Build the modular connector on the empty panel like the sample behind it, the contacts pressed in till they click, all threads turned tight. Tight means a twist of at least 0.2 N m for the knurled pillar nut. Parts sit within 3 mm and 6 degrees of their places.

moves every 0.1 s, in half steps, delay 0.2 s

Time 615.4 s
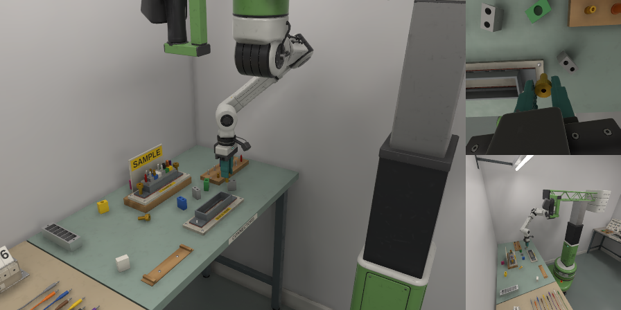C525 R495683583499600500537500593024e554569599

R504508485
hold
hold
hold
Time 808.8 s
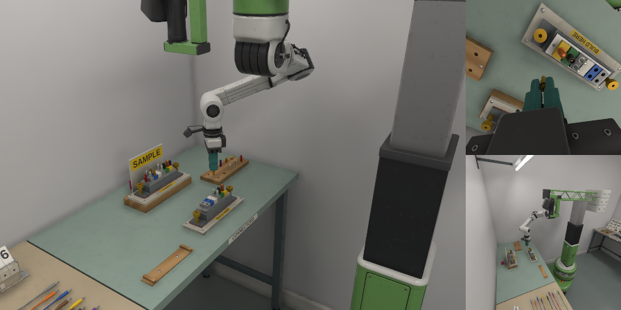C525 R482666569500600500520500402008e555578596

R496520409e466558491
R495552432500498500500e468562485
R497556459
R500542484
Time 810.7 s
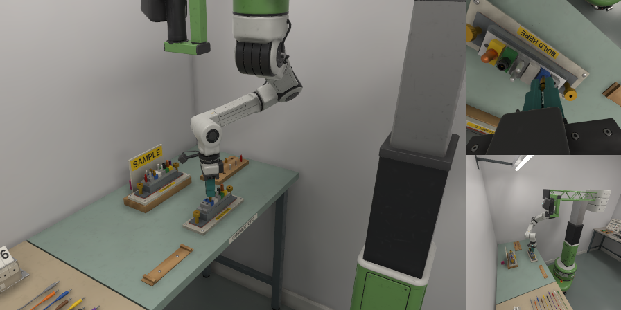C525 R480680548500600500521500402008e546595592

R500508500
R500510500
R500510500
R500510500
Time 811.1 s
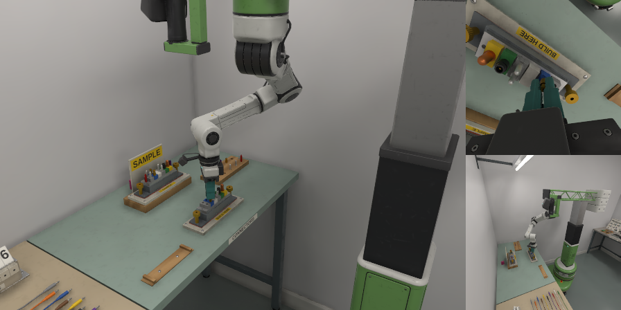C525 R480682548500600500521500402008e546596591

R500514500
R500518500
R500522500
R502526501e506516489
R502532501e503516490
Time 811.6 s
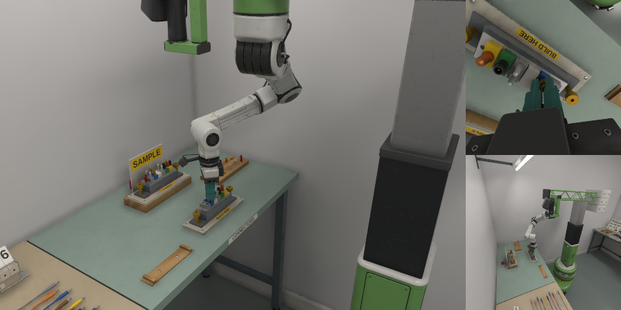C525 R480683548500600500521501402008e545596591

R502534501e499516492
R500500500
hold
R500500500
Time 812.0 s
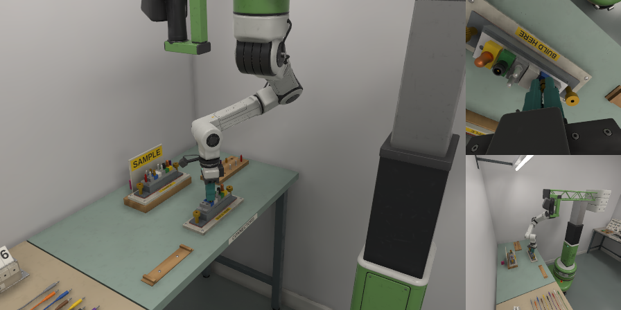C525 R480683548499600500522501402008e546597591

hold
hold
R500500500
R500500500500500500510
R500500500500500500506
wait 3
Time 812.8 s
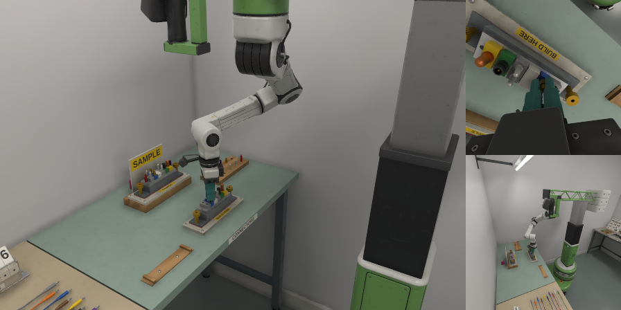C525 R480683548499600500521500402008e546596591

hold
R500496500
R500484500
R502468504
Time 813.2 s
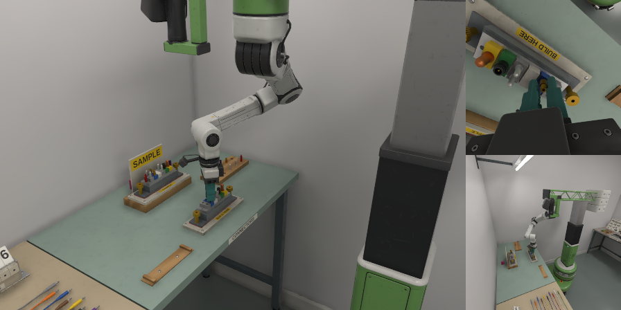C525 R480683548500600500521500402014e546596591

R504448524
R505438548498502499500e525446517
R507456577498504499500e537442512
R509484597500504500500
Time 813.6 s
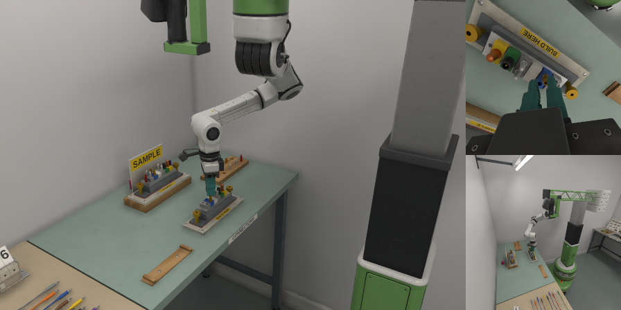C525 R481674552500600500521500402014e549589594

R510508606500506500500
R509518610500506500500
R509522610500506500500e518480499
R512522607e515490497
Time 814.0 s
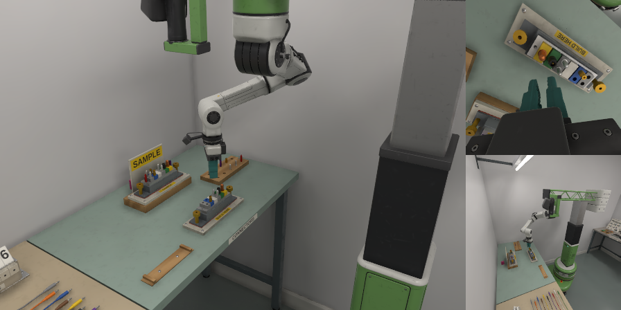C525 R483672572500600500517500402014e555579595

R512522607502504501500
R511522608502506501500
R511522608500506500500
R510522606500506500500
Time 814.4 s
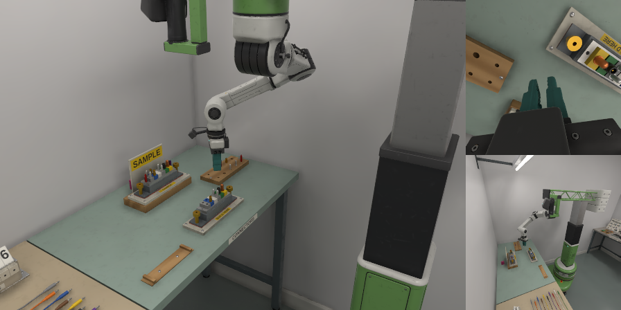C525 R485677596500600500514500401014e557577595

R510522606502506501500
R509522607502506501500e475524503
R509522607501506498500e468528502
R510522606501506498500
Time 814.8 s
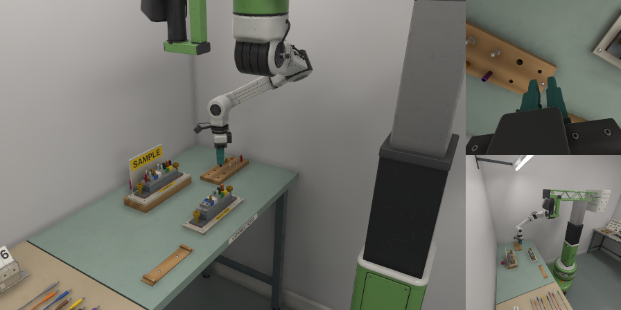C525 R487682620500600499509500400014e553580596

R510522603
R509520594502504501500
R506516569
R503510544
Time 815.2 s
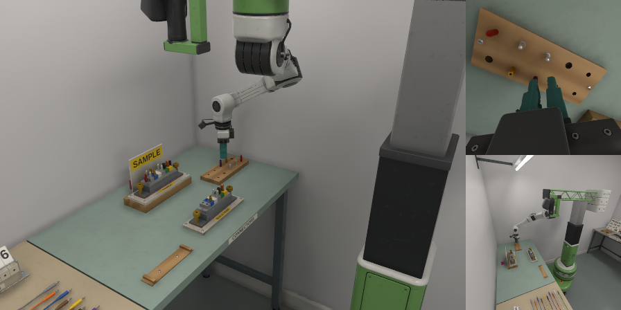C525 R490687642500600499506499400014e542586597

R499504520
hold
hold
hold
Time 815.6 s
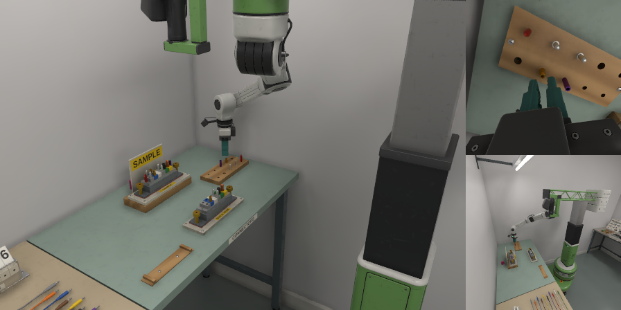C525 R490688651500600500505500400014e538588597

R501506498
R500514500
R500524500
R500530500
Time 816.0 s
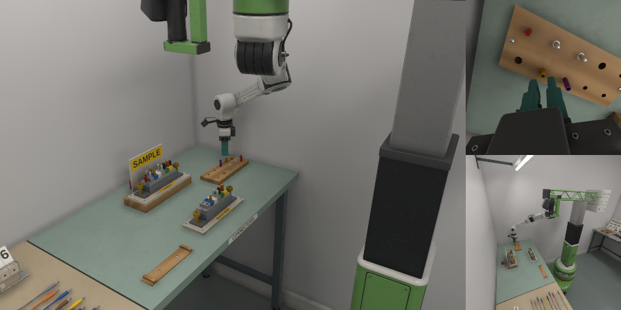C525 R490689651500600500505500400014e537589597

R501526498
R500518497
R500508500
hold
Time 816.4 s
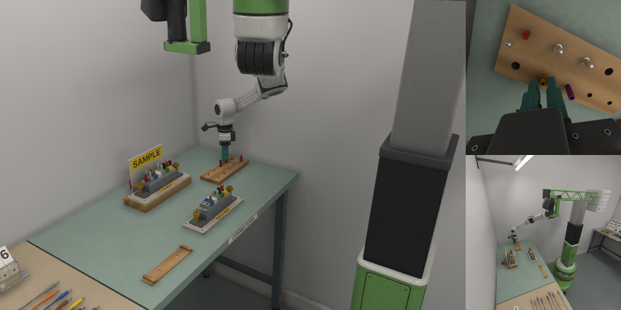C525 R490695650500600500505500400014e534593596

hold
hold
R500500500500500500486
hold
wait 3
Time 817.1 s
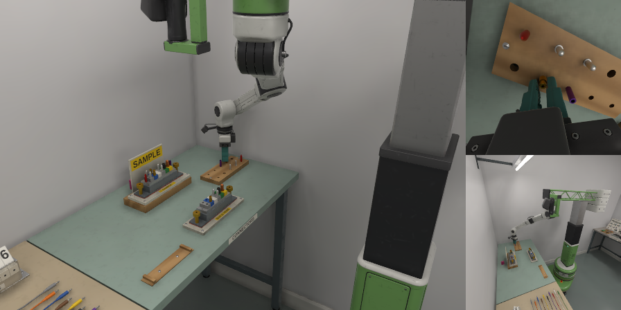C525 R490696651500600500505500400014e534593596

hold
hold
hold
R500490500
R500478500
